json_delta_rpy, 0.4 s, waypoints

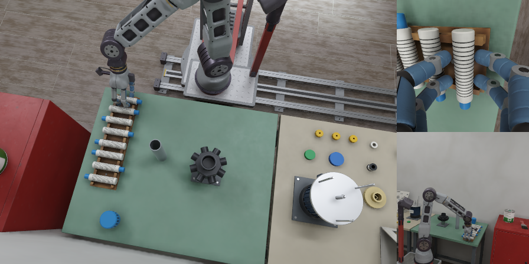R 558 -324 789, 36 0 -93, -93 0 -36, 28, tips 18 -21 147, 18 22 147, -18 22 147, -18 -22 147. Base. Camera 963 46 1804, -30 -5 -95, -17 99 0

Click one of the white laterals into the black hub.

{"arm": {"position": {"x": -0.6, "y": 0.0, "z": 0.1}, "rotation": {"roll": 0.1, "pitch": -0.5, "yaw": 0.5}, "grip": 0.04, "thumb": {"thumb_x": 0.0, "thumb_y": 16.8, "thumb_z": -6.8}, "index": {"index_x": 0.0, "index_y": -23.3, "index_z": -9.8}, "middle": {"middle_x": 0.0, "middle_y": -23.5, "middle_z": -9.8}, "ring": {"ring_x": 0.0, "ring_y": 23.2, "ring_z": -9.9}}, "base": {"forward": -0.2, "left": 0.5, "turn_left": 0.0}}
